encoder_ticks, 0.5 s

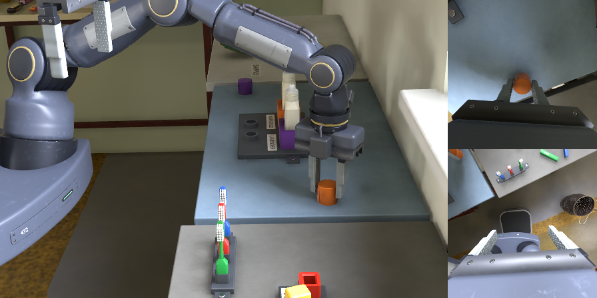R joints -18 10 17 83 -20 99 34, 376 -128 341, 0 0 -100, 0 -100 0, 110. L joints -9 66 -8 44 -13 73 87, 661 161 28, 0 1 -100, 98 -20 0, 38. Torso joints 486. Camera 906 -938 625, -34 84 -42, 93 35 -4
1846,2164,2242,2988,1825,3175,2431,110,1951,2796,1953,2544,1898,2881,3042,38,486

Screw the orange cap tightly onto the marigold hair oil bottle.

1846,2163,2242,2988,1825,3174,2431,110,1946,2776,1947,2541,1909,2903,3079,32,486
